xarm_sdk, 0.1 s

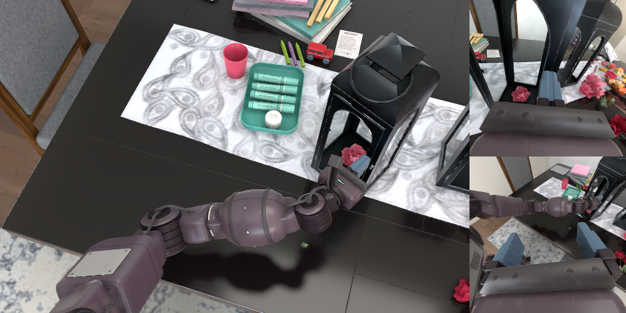R 451 8 478, 15 92 -36, 98 -9 19, 94. L 851 348 254, 95 31 -3, 31 -95 6, 0. Camera 349 -16 1292, 21 43 -88, 89 -46 -1
right.set_servo_cartesian([450.9, 8.1, 478.0, 152.9, -65.9, 109.8])
right.set_gripper_position(850)
left.set_servo_cartesian([851.0, 348.1, 253.5, 117.4, -86.2, 80.7])
left.set_gripper_position(0)

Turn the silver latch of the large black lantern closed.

right.set_servo_cartesian([450.9, 8.0, 477.7, 152.9, -65.9, 109.8])
left.set_servo_cartesian([843.2, 330.3, 250.6, 97.4, -79.6, 100.7])
